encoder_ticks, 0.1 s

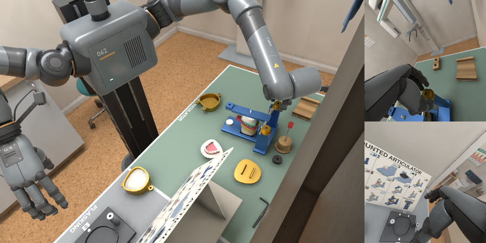R joints 44 131 -40 114 -67 53 -158, 469 -379 309, -1 0 -100, 98 -17 -1, 96, tips 17 -13 122, 29 106 123, 6 107 125, -18 107 121. L joints 105 45 -122 68 125 -105 171, 584 315 140, -7 0 -100, 82 -57 -6, 32, tips 17 -23 123, 26 -71 125, 6 -71 125, -13 -40 66. Torso joints 662. Base. Camera 888 -260 766, -57 34 -75, 63 77 -14
2553,3540,1596,3342,1282,2649,247,96,17,-13,122,29,106,123,6,107,125,-18,107,121,3241,2563,662,2818,3468,856,3997,32,17,-23,123,26,-71,125,6,-71,125,-13,-40,66,662,0,0,2048

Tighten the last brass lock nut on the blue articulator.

2556,3543,1593,3343,1285,2647,244,96,17,-13,122,29,106,124,6,107,125,-18,107,121,3276,2470,497,2694,3686,867,4020,32,17,-22,123,25,-71,125,6,-71,125,-13,-40,67,663,0,0,2048
